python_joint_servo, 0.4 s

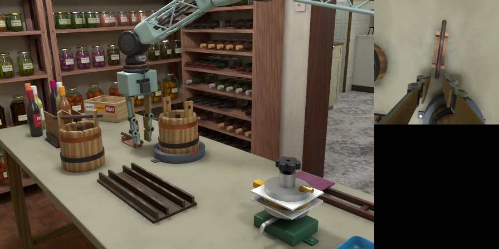R joints -13 72 45 0 64 28, 1073 234 832, -1 -1 -100, -27 -96 1, 34. Torso joints 152. Base. Camera 173 1146 1243, 58 -77 -28, -80 -59 -4
arm.servo_j([-0.222, 1.252, 0.783, -0.004, 1.113, 0.496])
arm.gripper.move(0.034)
torso.move(0.152)
base.move(0.000, 0.000, 0.000)

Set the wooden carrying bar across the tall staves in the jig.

arm.servo_j([-0.221, 1.258, 0.793, 0.000, 1.088, 0.484])
arm.gripper.move(0.001)
